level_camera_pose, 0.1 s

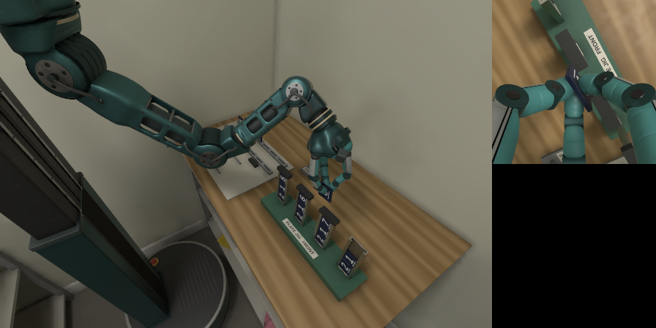R 181 451 381, 8 94 -33, -85 24 47, 2, tips 0 -8 151, 11 7 153, -6 3 152. Base. Camera 1551, -3 69 72, 100 5 0
R545613345508594467415524547002t500500500i500500500m500500500 B500500500

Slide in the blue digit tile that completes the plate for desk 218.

R551613333509594466415525547000t500508496i486492492m512493492
